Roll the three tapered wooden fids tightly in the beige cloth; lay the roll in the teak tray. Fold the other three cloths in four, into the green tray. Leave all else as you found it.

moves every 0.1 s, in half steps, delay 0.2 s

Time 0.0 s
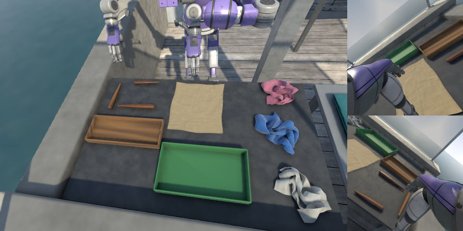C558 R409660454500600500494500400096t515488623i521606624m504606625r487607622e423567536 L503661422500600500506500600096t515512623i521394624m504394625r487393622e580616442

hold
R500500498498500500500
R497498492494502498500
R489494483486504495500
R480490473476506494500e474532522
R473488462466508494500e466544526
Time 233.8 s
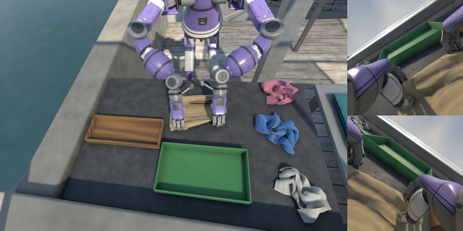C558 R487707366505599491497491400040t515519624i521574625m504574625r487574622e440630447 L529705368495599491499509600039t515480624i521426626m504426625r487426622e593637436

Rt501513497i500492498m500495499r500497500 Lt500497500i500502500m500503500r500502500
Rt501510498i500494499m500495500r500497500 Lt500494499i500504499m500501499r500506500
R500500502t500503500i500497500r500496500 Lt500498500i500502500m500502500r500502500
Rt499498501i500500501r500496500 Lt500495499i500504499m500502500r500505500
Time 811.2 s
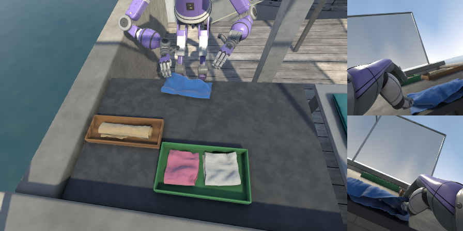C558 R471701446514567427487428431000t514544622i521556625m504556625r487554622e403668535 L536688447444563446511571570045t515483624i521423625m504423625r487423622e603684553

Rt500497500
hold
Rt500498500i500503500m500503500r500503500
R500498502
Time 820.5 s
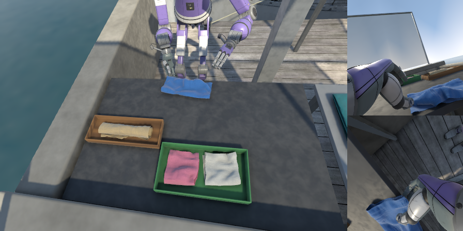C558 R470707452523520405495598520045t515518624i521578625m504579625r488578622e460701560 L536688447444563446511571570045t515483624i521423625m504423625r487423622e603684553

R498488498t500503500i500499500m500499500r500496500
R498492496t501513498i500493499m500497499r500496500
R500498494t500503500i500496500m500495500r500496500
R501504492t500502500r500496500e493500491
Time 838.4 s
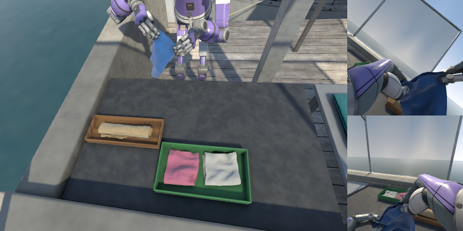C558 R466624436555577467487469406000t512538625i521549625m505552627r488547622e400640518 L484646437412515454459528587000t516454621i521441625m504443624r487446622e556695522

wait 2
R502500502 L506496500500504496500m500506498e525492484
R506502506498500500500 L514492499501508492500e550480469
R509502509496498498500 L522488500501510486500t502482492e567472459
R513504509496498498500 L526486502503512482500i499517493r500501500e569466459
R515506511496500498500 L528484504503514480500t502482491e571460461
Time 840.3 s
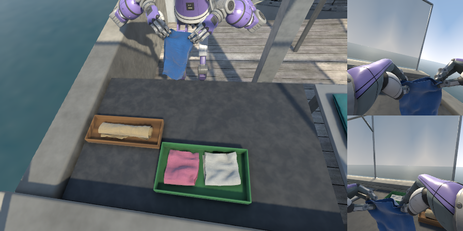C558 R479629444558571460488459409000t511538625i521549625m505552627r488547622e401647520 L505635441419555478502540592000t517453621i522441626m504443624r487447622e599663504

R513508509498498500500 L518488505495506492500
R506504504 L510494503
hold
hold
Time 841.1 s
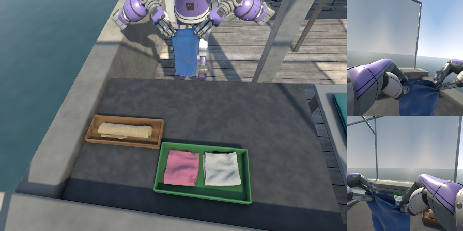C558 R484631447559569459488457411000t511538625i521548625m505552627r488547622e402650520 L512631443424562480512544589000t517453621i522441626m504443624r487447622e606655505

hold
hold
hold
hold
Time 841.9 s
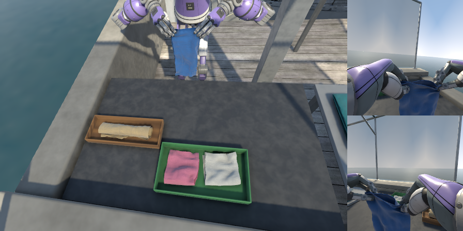C558 R484631447559569459488457411000t511538625i521548625m505552627r488547622e402650520 L512631443424562480512544589000t517453621i522441626m504443624r487447622e606655505

hold
hold
hold
hold
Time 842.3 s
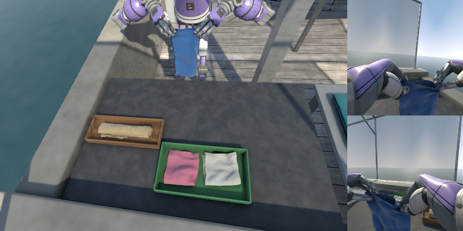C558 R484631447559569459488457411000t511538625i521548625m505552627r488547622e402650520 L512631443424562480512544589000t517453621i522441626m504443624r487447622e606655505

hold
R500500500502500496500 L498500502504500498500
R504500500507498492500 L496500502508500499500
L498498502
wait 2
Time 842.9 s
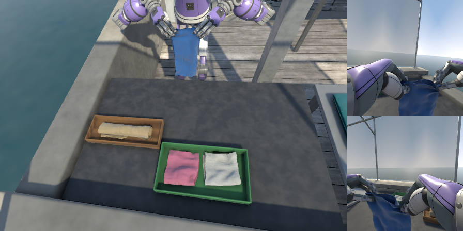C558 R484631447561568460488459410000t511538625i521548625m505552627r488547622e402651520 L512631444425563481512541590000t517453621i522441626m504443624r487447622e606655504

hold
hold
hold
B501501500
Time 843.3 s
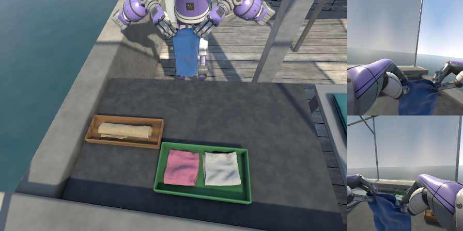C558 R484631447562568461488460409000t511538625i521548625m505552627r488547622e403651520 L512631444425563482512540591000t517453621i522441626m504443624r487447622e606654504

B506503500
B514507500
B523511500
B531516500
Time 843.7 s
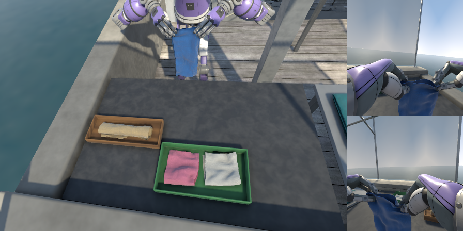C558 R485631447562568461488459409000t511538625i521548625m505552627r488547622e403651519 L512631443425563482512541591000t517453621i522441626m504443624r487447622e606654503

B538519499
B544523499
B550526500
B554528500
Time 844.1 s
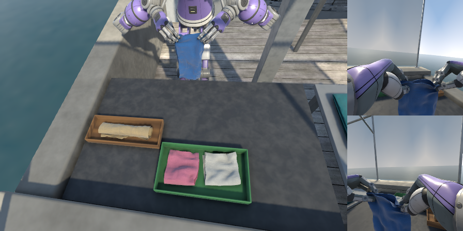C558 R489631434562568461488459409000t511538625i521548625m505552627r488547622e407651506 L516631430425563482512541591000t517453621i522441626m504443624r487447622e611654490

B559530499
B561531499
B563532500
L500502498 B562531500
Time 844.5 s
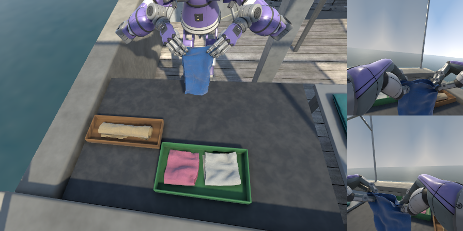C558 R496631413562568461488459409000t511538625i521548625m505552627r488547622e416651482 L523631409425563482512541591000t517453621i522441626m504443624r487447622e619654465

B561531499
B559530499
B556529500
R500500502 B552526500
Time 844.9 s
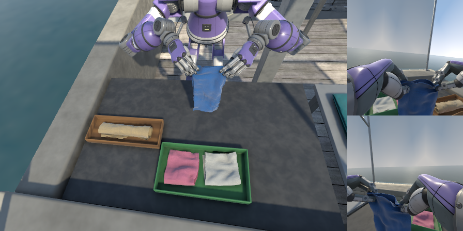C558 R507631380562568461487460409000t511538625i521548625m505552627r488547622e425651453 L534631376425563482513540591000t517453621i522441626m504443624r487447622e629654436

B547524499
B541521499
B535518500
B527513500
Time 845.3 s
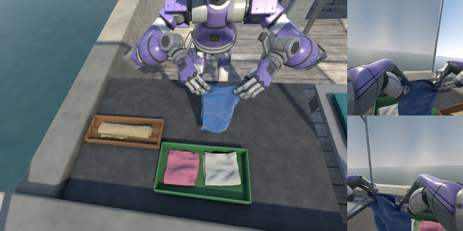C558 R515632356562568461487460409000t511538625i521548625m505552627r488547622e433651430 L542632352425563483513540591000t517453621i522441626m504443624r487447622e636654412

B519510500
B510505500
hold
hold
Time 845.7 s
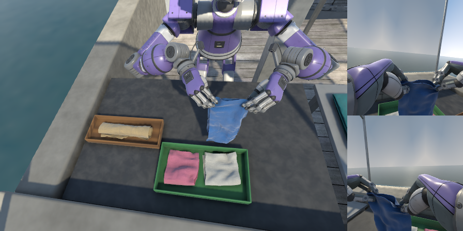C558 R519632343562568461487460409000t511538625i521548625m505552627r488547622e438651416 L546632340425563483513540591000t517453621i522441626m504443624r487447622e641654399

hold
hold
hold
hold
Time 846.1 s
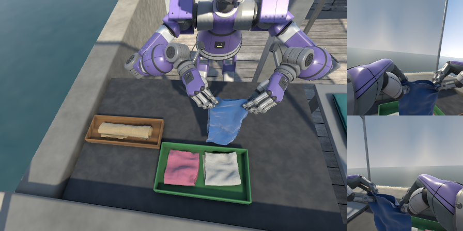C558 R519631343562568461487459409000t511538625i521548625m505552627r488547622e438651416 L546631339425563482513541591000t517453621i522441626m504443624r487447622e641654398

hold
hold
hold
hold
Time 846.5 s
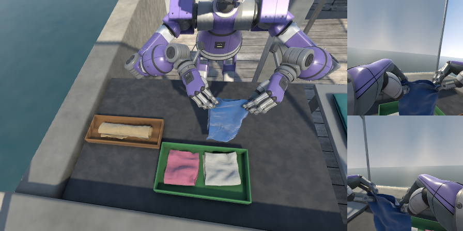C558 R519631342562568461487460409000t511538625i521548625m505552627r488547622e438651416 L546631339425563482513540591000t517453621i522441626m504443624r487447622e641654398

hold
hold
hold
hold
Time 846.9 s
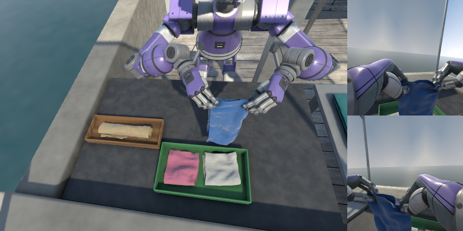C558 R520631342562568461487460409000t511538625i521548625m505552627r488547622e438651416 L546631339425563482513540591000t517453621i522441626m504443624r487447622e641654398

hold
hold
hold
hold
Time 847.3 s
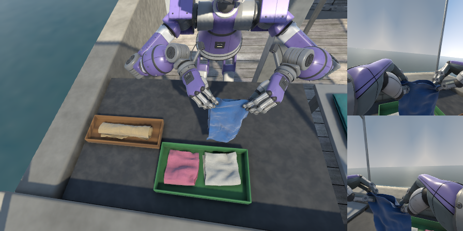C558 R520631342562568461487460409000t511538625i521548625m505552627r488547622e438651416 L546631339425563482513540591000t517453621i522441626m504443624r487447622e641654398

hold
hold
hold
hold
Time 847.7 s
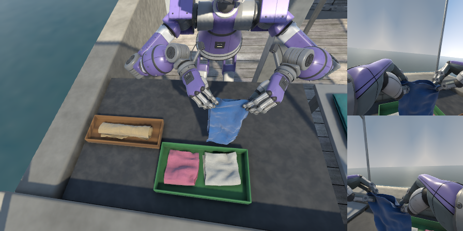C558 R520631342562568461487460409000t511538625i521548625m505552627r488547622e438651416 L546631339425563482513540591000t517453621i522441626m504443624r487447622e641654398

hold
hold
R502498504500506500500 L498498496500504500500
R504496506500512500500 L497496492500510498500
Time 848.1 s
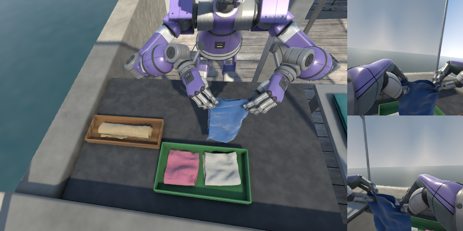C558 R520631342562568461487460409000t511538625i521548625m505552627r488547622e438651416 L546631339425563482513540591000t517453621i522441626m504443624r487447622e641654398

R507496509502518500500 L495494490500516498500
R507494511502520500500 L495494488500518500500
R507494513500522500500 L495492486500520500500
R507492513500524498500 L493492485500520498500
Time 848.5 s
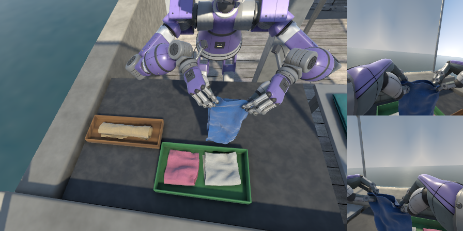C558 R520631343559568456480460411000t511538625i521548625m505552627r488547622e440651413 L546631337424564488519540590000t517453621i522441626m504443624r487447622e641653397

R507492513502524498500 L493494485500520498500
R509494513502524500500 L493494485502520498500
R509494513500522500500 L493494485502518498500
R507494513502522500500 L495494486500518498500
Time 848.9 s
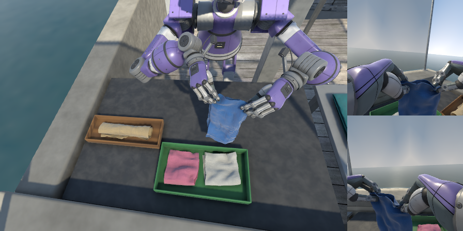C558 R521629346551568448465461415000t512538625i521548625m505552627r488547622e446651408 L544629335424565499533540586000t517453621i522441626m504443624r487447622e638651394

R507492513502522500500 L493494487500520498500
R509494513502522500500 L493492485500520498500
R509494511502524500500e540478467 L493494485500520498500
R509494511500522500500e532466470 L493494487500518498500
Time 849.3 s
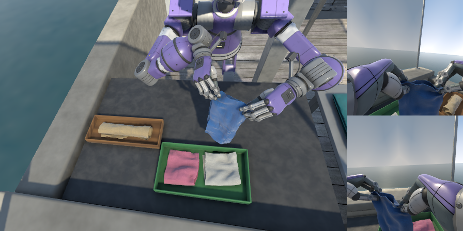C558 R522628348543569441453462421000t512538625i521548625m505552627r488547622e453649401 L543628333425566509544539581000t517453621i522441626m504443624r487447622e634650389

R511494509500516500500e504434478 L495494490500514500500
R506496506502510500500e475406490 L496496494500508500500
R498500502502506500500e476430498 L498498498500504500500
hold
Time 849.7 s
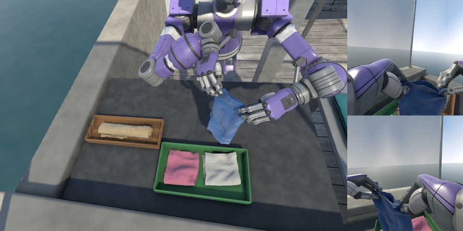C558 R524627350533568435440462430000t512538625i521548625m505552627r488547622e459641395 L541627330428566520556538574000t517453621i522441626m504443624r487447622e628648384

R498500500 L500500498
hold
hold
hold
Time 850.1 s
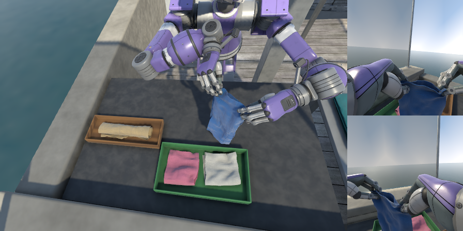C558 R524627350531569434438463431000t512538625i521549625m505552627r488547622e456632395 L541627330429566522557538573000t517453621i522441626m504443624r487447622e627648384

hold
hold
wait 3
L494500498500504500500
L486500495500510500500
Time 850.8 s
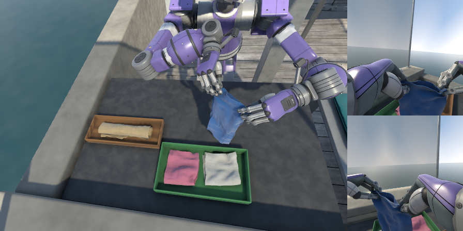C558 R524626350531569435438463431000t512538625i521549625m505552627r488547622e456632395 L541627330428566522557538573000t517453621i522441626m504443624r487447622e627648384

L481500491500514500500
L477500488500516498500
L475498490500516498500
L473500490500518500500
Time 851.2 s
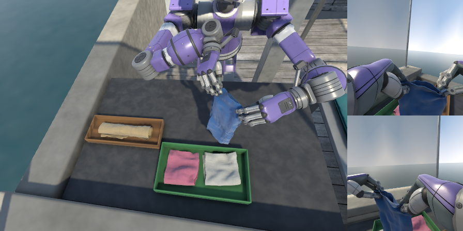C558 R524626350531569435438463431000t512538625i521549625m505552627r488547622e456632395 L539627329430566525561538570000t517453621i522441626m504443624r487447622e623647382

L475500490500518500500
L475500490500516500500
L475500490500516500500
L475500490500518500500
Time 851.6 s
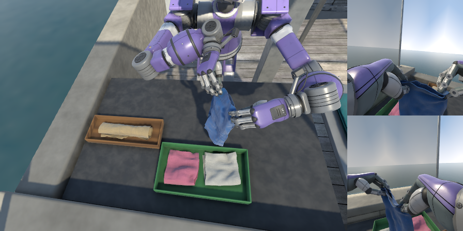C558 R524626350531569435438463431000t512538625i521549625m505552627r488547622e456632395 L534627327434567534569537562000t517453621i522441626m504443624r487447622e614644377

L475500490500518500500
L475500490500516500500
L480500493500512500500
L486500495500508500500
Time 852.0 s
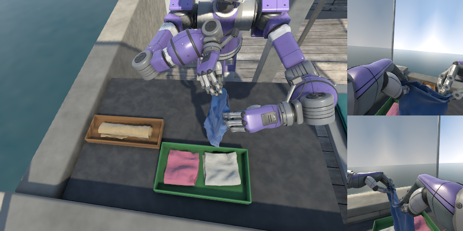C558 R524626350531569435438463431000t512538625i521549625m505552627r488547622e456632395 L528627325439566544578537551000t517453621i522441626m504443624r487447622e604640373

L494500498498504500500
hold
L500498500500500500500
hold
